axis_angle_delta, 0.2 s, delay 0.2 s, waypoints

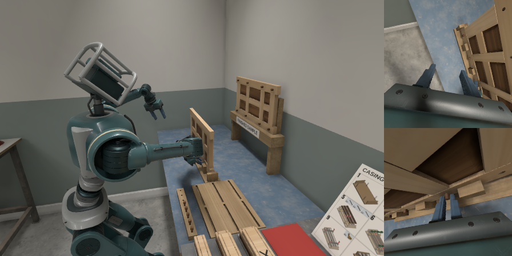R 552 120 55, 70 14 -70, -25 -87 -42, 12. L 407 402 294, 40 10 -91, 66 -72 21, 59. Base. Camera -16 -929 692, 42 85 -33, 89 -45 -3

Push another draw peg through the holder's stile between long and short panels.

right position: 0.4 -0.2 0.0; rotation: 0.27 -0.76 0.59 0.9; gripper: 2.6
left position: 0.1 0.0 0.0; rotation: -0.64 -0.29 -0.71 0.3; gripper: 5.8
base: 0.0 -0.1 0.0
